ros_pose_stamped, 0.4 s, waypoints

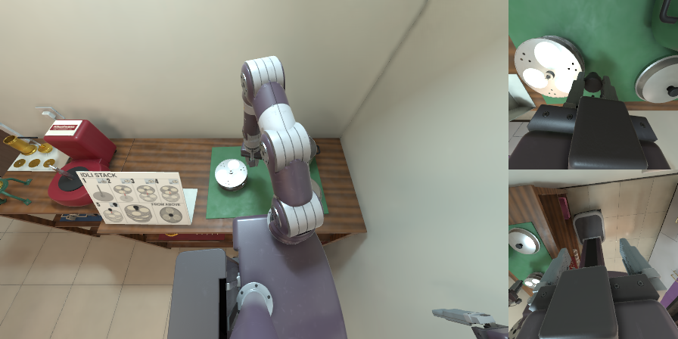R 335 -95 434, 0 0 -100, 0 -100 0, 94. L -21 530 168, 0 1 -100, 96 -29 0, 32. Base. Head 85 60. Camera -55 68 916, 4 49 -87, 100 -9 0
right_pose: {position: {x: 0.3353, y: -0.0948, z: 0.4343}, orientation: {x: 1.000, y: 0.000, z: 0.000, w: 0.001}}
right_gripper: {position: 0.0940}
left_pose: {position: {x: -0.0211, y: 0.5299, z: 0.1684}, orientation: {x: -0.802, y: -0.598, z: -0.003, w: 0.005}}
left_gripper: {position: 0.0323}
base: {forward: 0.0000, left: 0.0000, turn_left: 0.000}
head: {pan: 1.482, tilt: 1.055}

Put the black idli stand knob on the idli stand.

right_pose: {position: {x: 0.3356, y: -0.0947, z: 0.4342}, orientation: {x: 1.000, y: 0.000, z: 0.000, w: 0.000}}
left_pose: {position: {x: -0.0435, y: 0.5285, z: 0.2008}, orientation: {x: -0.644, y: -0.765, z: -0.001, w: 0.002}}
left_gripper: {position: 0.0000}
base: {forward: 0.0002, left: 0.0001, turn_left: 0.000}
